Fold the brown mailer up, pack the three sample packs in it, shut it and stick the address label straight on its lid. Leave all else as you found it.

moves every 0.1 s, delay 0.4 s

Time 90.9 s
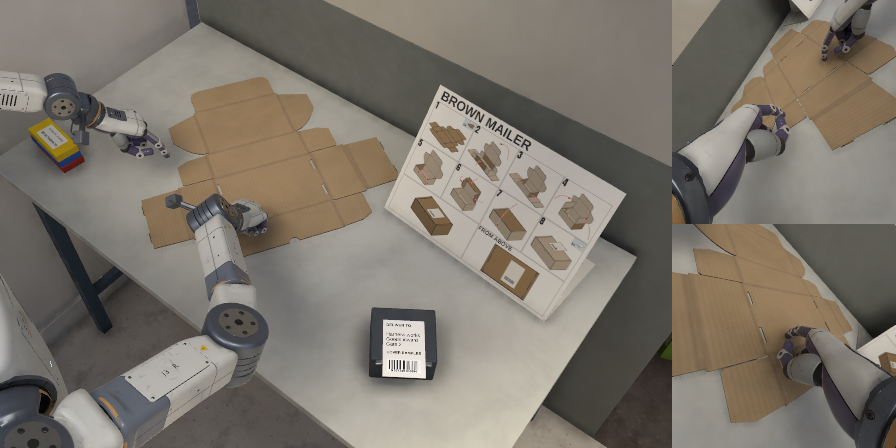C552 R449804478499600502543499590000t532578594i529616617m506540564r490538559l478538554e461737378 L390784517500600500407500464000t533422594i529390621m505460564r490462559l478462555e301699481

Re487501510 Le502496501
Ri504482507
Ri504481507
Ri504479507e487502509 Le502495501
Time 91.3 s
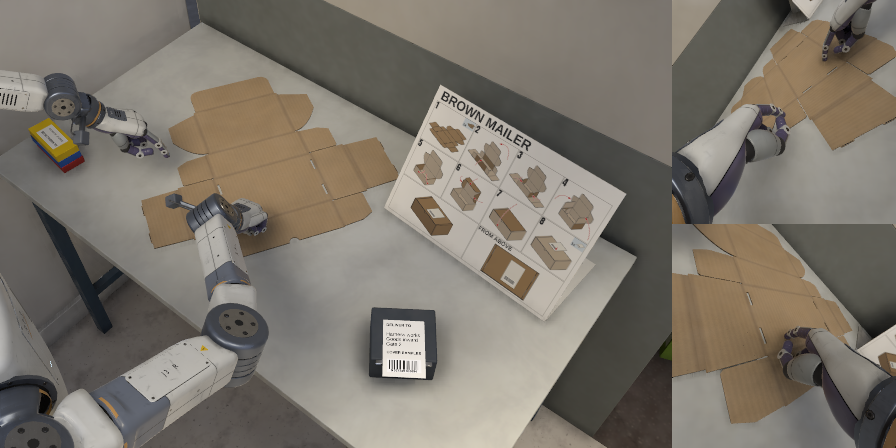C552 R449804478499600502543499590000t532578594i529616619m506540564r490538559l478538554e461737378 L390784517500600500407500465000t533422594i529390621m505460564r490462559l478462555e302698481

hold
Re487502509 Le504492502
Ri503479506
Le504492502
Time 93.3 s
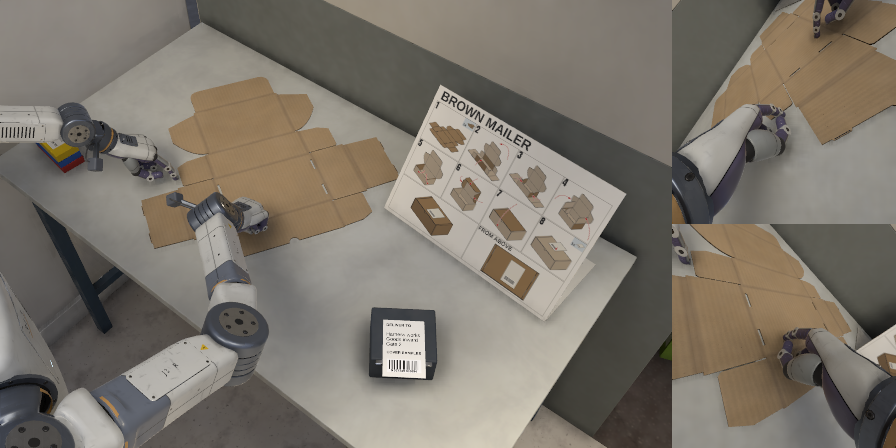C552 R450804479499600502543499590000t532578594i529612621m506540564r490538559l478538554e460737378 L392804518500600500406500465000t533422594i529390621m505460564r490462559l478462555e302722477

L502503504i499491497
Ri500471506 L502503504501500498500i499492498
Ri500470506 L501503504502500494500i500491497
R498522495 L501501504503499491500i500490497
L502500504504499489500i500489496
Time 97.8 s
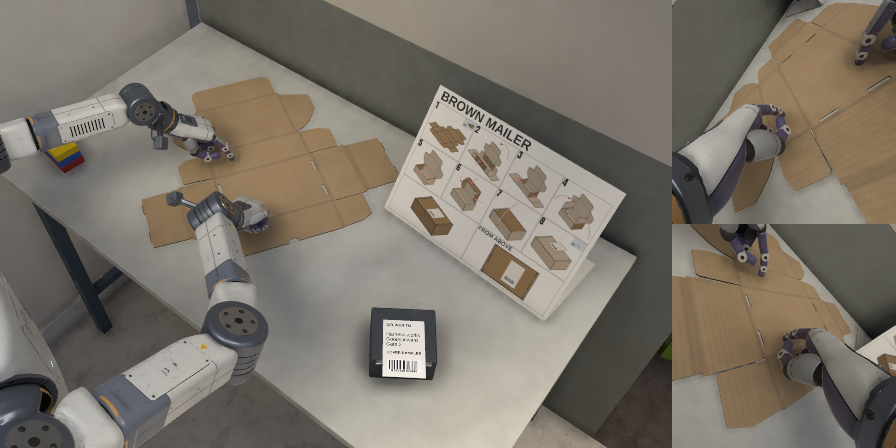C552 R450803480499600502543498590000t532578594i529611621m506540564r490538559l478538554e460737378 L422801531500600500407500464000t533422594i529390621m505460564r490462559l478462555e331742481

L483464497
L473478494
L462491490
L455501487
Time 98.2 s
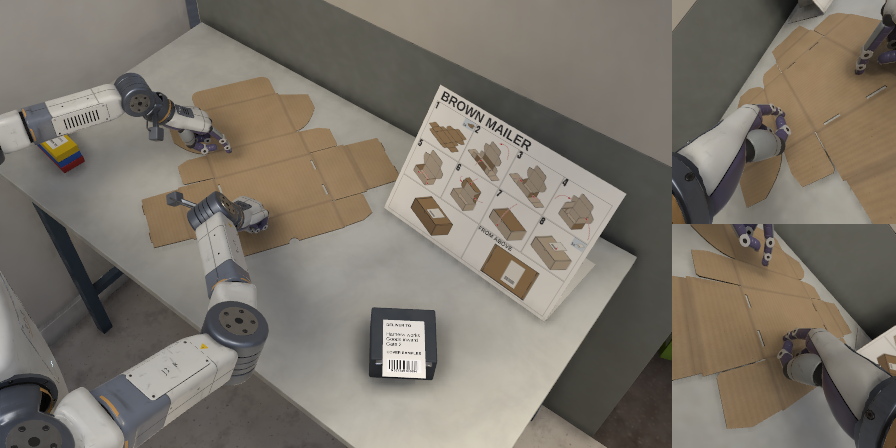C552 R450803480499600502543498590000t532578594i529610621m506540564r490538559l478538554e460737378 L421792530500600501406500465000t533422594i529390621m505460564r490462559l478462555e328738483

L453508485
L457513486
Ri500467505 L470524490
L481537495
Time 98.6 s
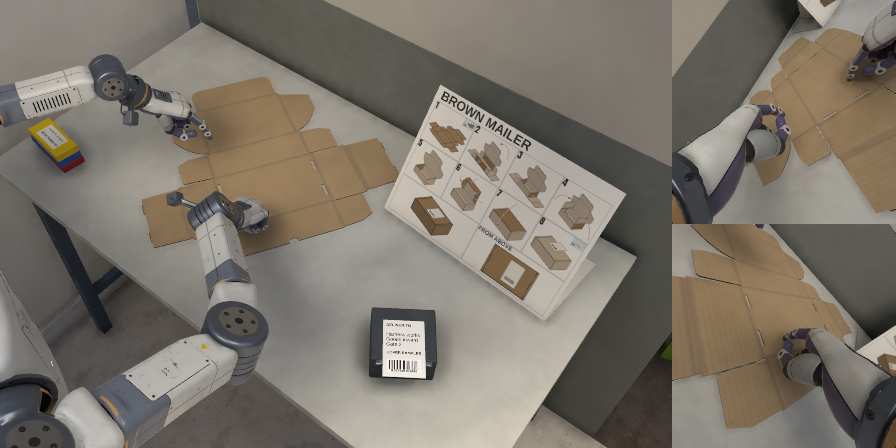C552 R450803480499600502543498590000t532578594i529610621m506540564r490538559l478538554e460737378 L408780526500600501406501465000t533422594i529390621m505460564r490462559l478462555e310721482

L492547500
L498548503
L502539503e500542493
L503525503e504525497
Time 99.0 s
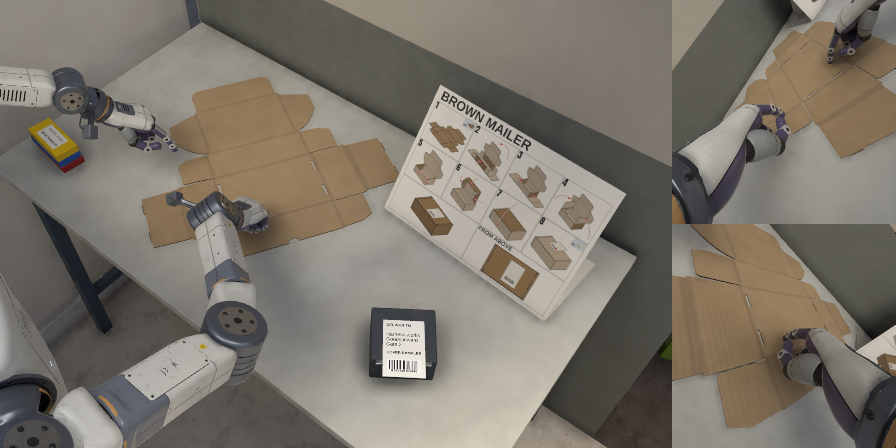C552 R450803479499600502543498590000t532578594i529611621m506540564r490538559l478538554e460737378 L392786519500600501406501465000t533422594i529390621m505460564r490462559l478462555e304701482

Ri499467505 L504514504e503515498
L505508504e503511499
L510506506e505514499
L515505508
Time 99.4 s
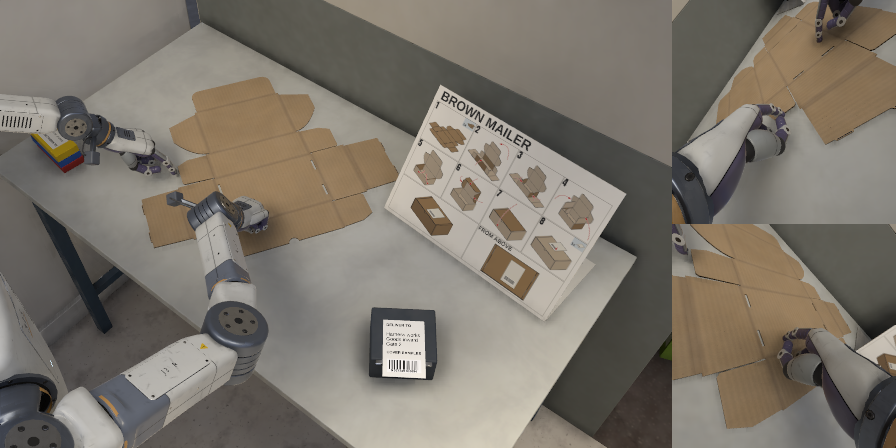C552 R450803479499600502543498590000t532578594i529611621m506540564r490538559l478538554e460737378 L391802519501600500406501465000t533422594i529390621m505460564r490462559l478462555e304717480

L512506507i500498500
Li500495499
L504507504i500490497
L503506504i500487496
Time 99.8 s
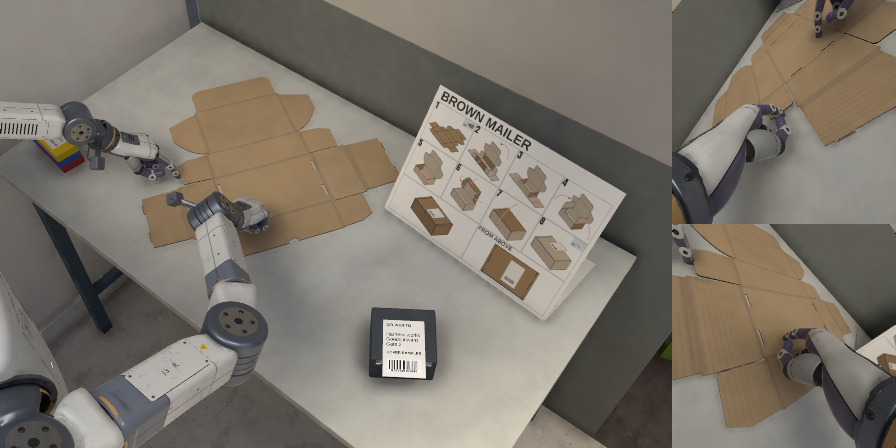C552 R450803479499600502543498590000t532578594i529611621m506540564r490538559l478538554e460737378 L394803520502600501406502465000t533422594i529396623m505460564r490462559l478462555e305722479

L502506504500500499500i501486496
L501506503502500495500i501485495
L502505503503500492500i501483495
L504502504503500490500i501482494
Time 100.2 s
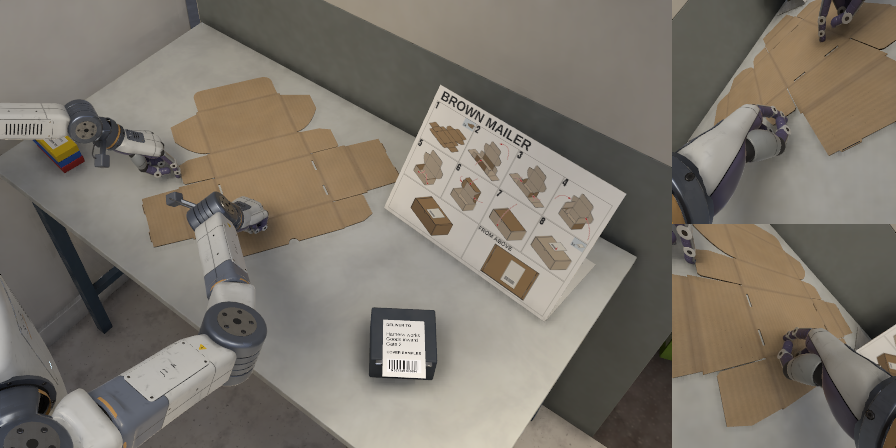C552 R449803479499600502543499590000t532578594i529611621m506540564r490538559l478538554e460737378 L395803521502600501406502465000t533422594i528402624m505460564r490462559l478462555e306723479

L505499504504499489500i502482494
L506498504504499489500i503481492
L508497505503500489500i504481491
L508496506503500490500i504481491
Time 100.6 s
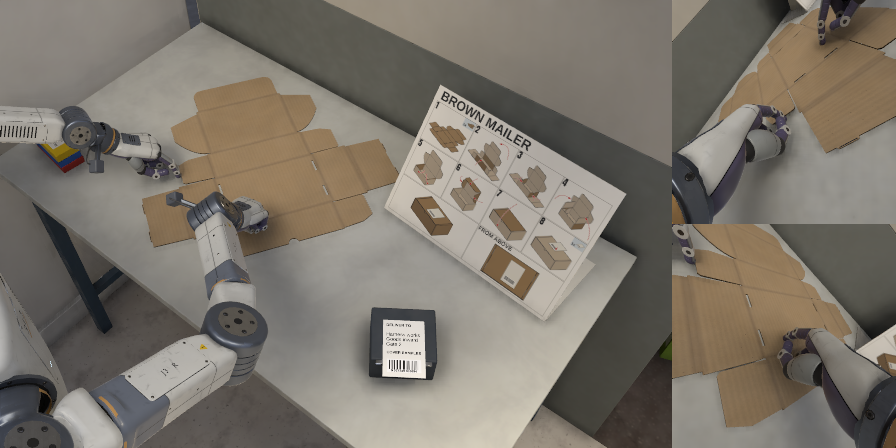C552 R450803479499600502543498590000t532578594i529611621m506540564r490538559l478538554e460737378 L395804520511599504407511466000t533422594i527399624m505460564r490462559l478462555e304721479

L507495506502500494500i504486493
Ri500468505 L507492506501500497500i502495498
L509489506500500500500i501498499
L511489506498500503500i500502501
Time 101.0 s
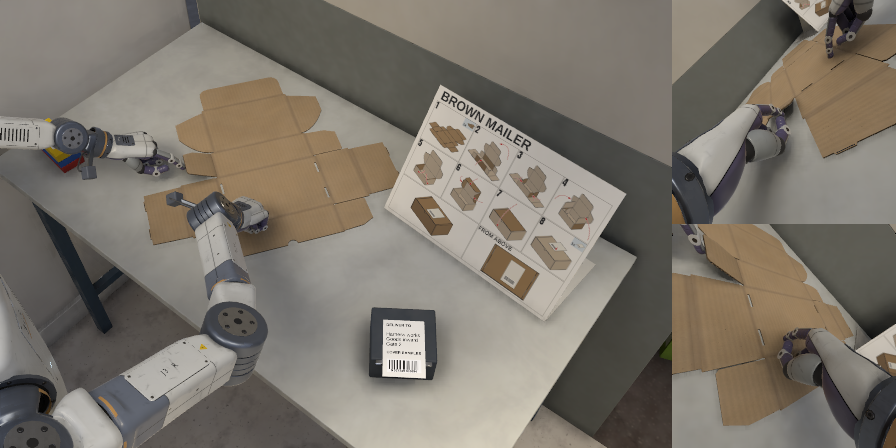C552 R450803479499600502543498590000t532578594i528610621m506540564r490538559l478538554e460737378 L397802521526596509410528467000t533422594i528385619m505460564r490462559l478462555e301723476

Ri501468505 L513488507497500506500
L514490508496500508500
Ri501469506 L516495509497500508500i500501500
L517500510497500508500i500501501
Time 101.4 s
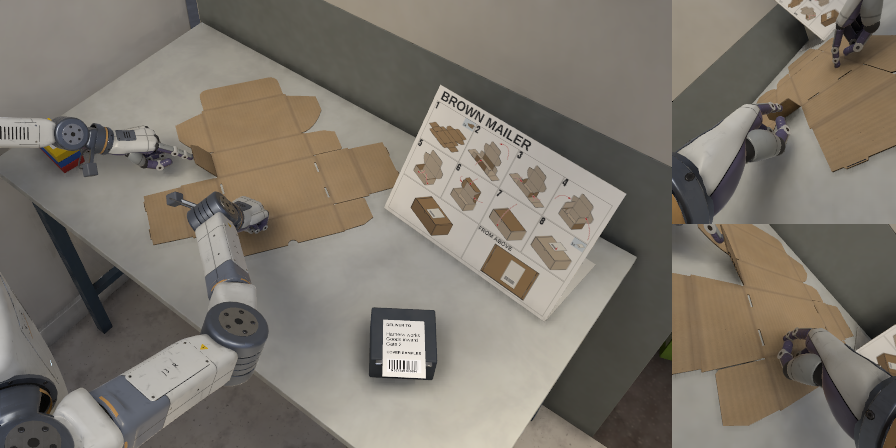C552 R450803479499600502543498590000t532578594i528610621m506540564r490538559l478538554e460737378 L400796522528595511411530467000t533422594i531379616m505460564r490462559l478462555e301721477

L520501511497500508500i500502501
L522500512497500507500i499502501
Ri501469505 L524503511497500507500i499503502
L523506511497500507500i499504502
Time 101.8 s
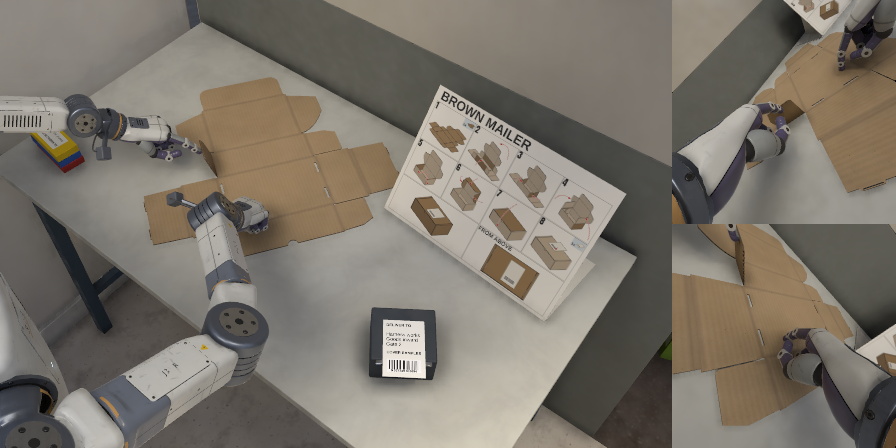C552 R450803479499600502543498590000t532578594i528610621m506540564r490538559l478538554e460737378 L405793524519598507408520466000t533422594i530382617m505460564r490462559l478462555e306719481

L522509511498500506500i499505502
L520512510498500505500i499503501
L518514509498500505500i499503501
L515516508498500505500i499503501
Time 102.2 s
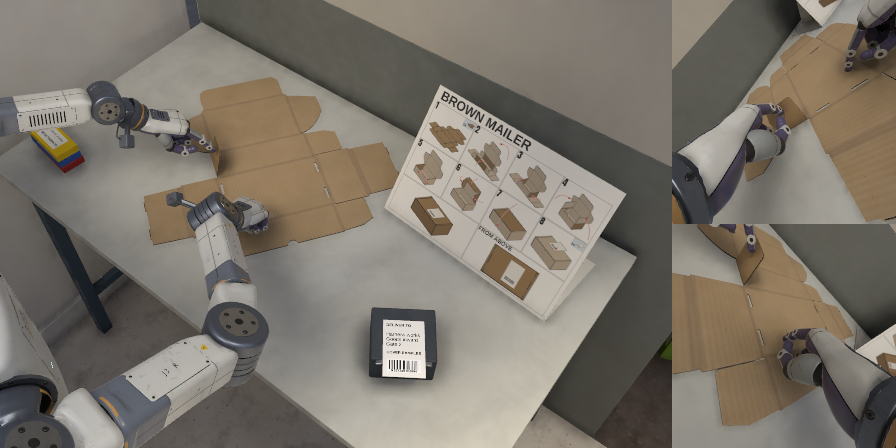C552 R450803479499600502543498590000t532578594i528610621m506540564r490538559l478538554e460737378 L413792527509600503407510466000t533422594i530385620m505460564r490462559l478462555e314729482

L511517507
L506516505
L503512505i500501500
L503509504
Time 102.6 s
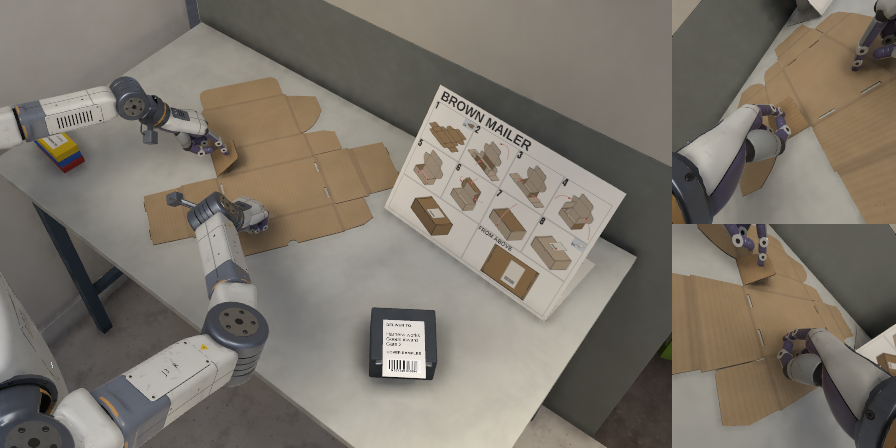C552 R450803479499600502543498590000t532578594i528610621m506540564r490538559l478538554e460737378 L421796530502600501406502466000t533422594i529390622m505460564r490462559l478462555e326736483

hold
Li500499500
hold
Ri502469504 Li501499499
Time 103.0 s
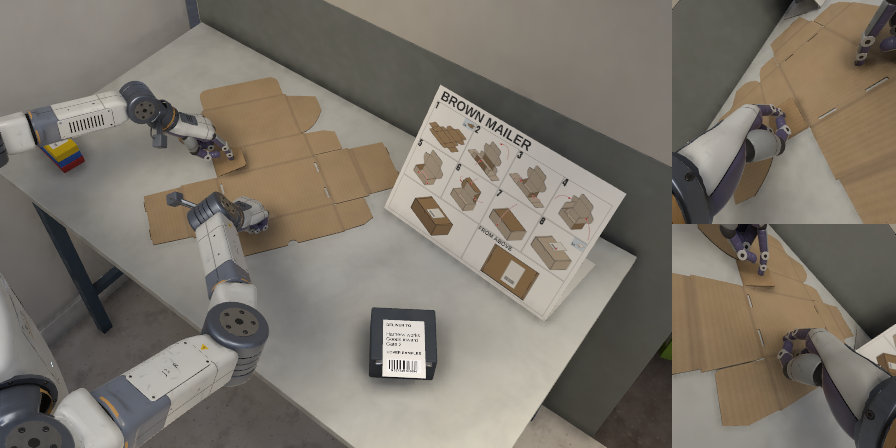C552 R450803479499600502543498590000t532578594i528610621m506540564r490538559l478538554e460737378 L423800531500600500406500466000t533422594i528392622m505460564r490462559l478462555e331740483

L500502503i501499499
L498496503
Ri501469505 L494488502500502500500
Ri501469505 L488482500500503500500i500500501
R496523494488498503500 L483480498499503500500
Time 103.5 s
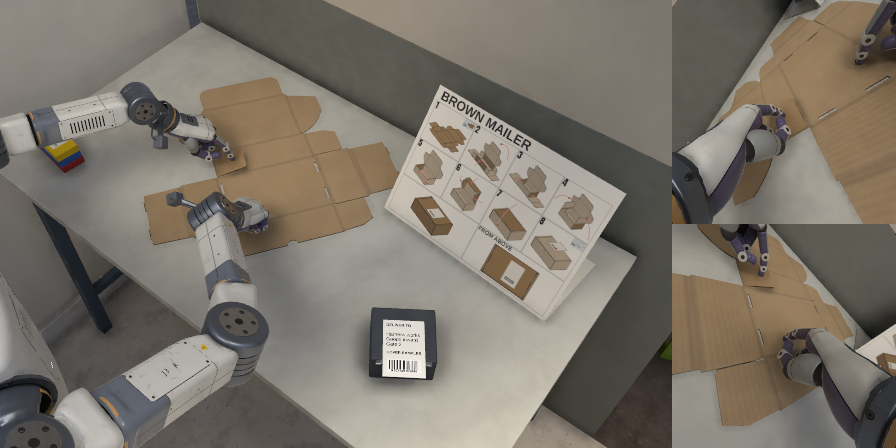C552 R450803479499600502543498590000t532578594i529610621m506540564r490538559l478538554e460737378 L423800531500600500406500466000t533422594i529391621m505460564r490462559l478462555e331740483

L479483496499502501500i500499500
R496522494 L480487496
R496515494 L494489498
R496506495 L512487500
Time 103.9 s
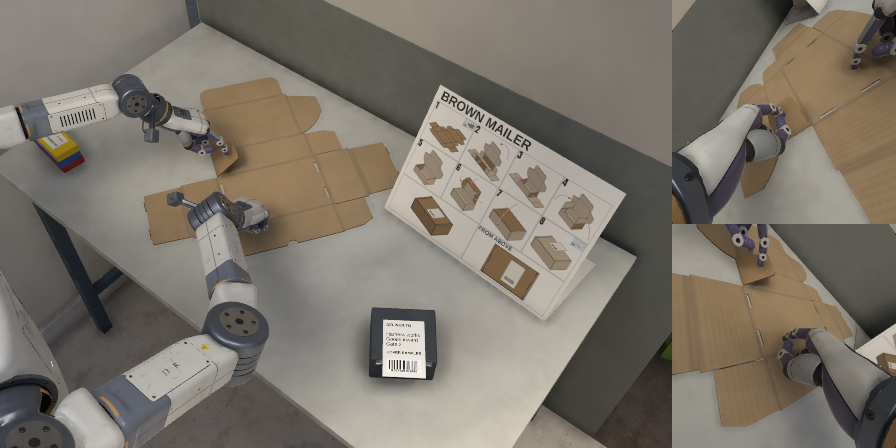C552 R450803479499600502544498590000t532578594i529610621m506540564r490538559l478538554e460737378 L419794530501600501405501468000t533422594i529390621m505460564r490462559l478462555e327737483

R496493496 L529484502
R499481495i499476504e504484505 L536483502
R501471496i498489501e508480504 L533485502
R501462499i499513499e509479503 L525488501
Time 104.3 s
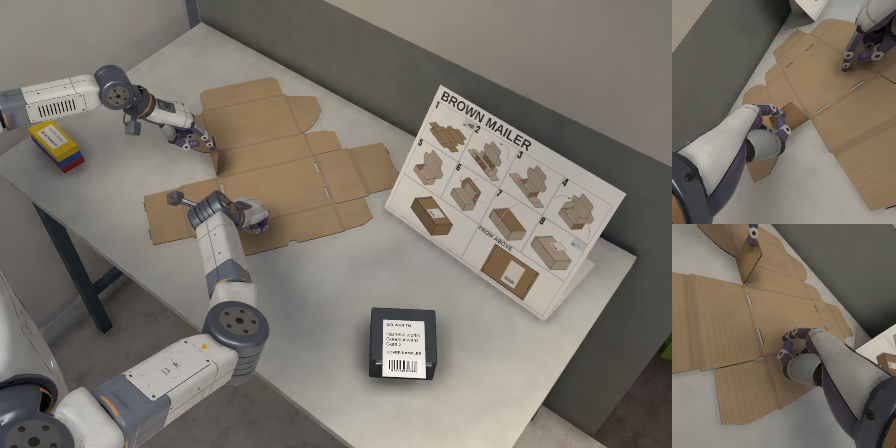C552 R450803479499600500543500590000t532578594i531608622m506540564r490538559l478538554e461737378 L414787528500600501405500469000t533422594i529390621m505460564r490462559l478462555e319729484

R499463499i501519497e508482502 L513494501
R499463500i499515498e508482502
R499471500i497512497e506485501 L500501500
R500478500i497509497
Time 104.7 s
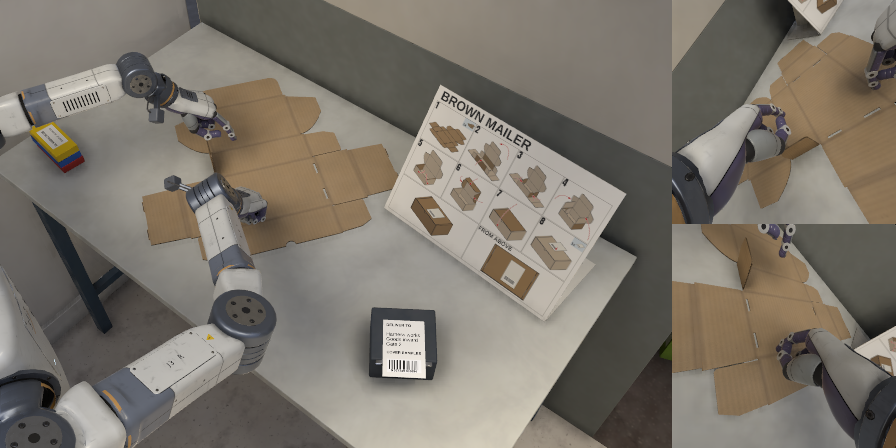C552 R449794478497600493542507590000t532576596i531584626m506540564r490538559l478538554e463731379 L427781529500600500405500469000t533422594i529390621m505460564r490462559l478462555e329733486

R500488500
hold
hold
hold
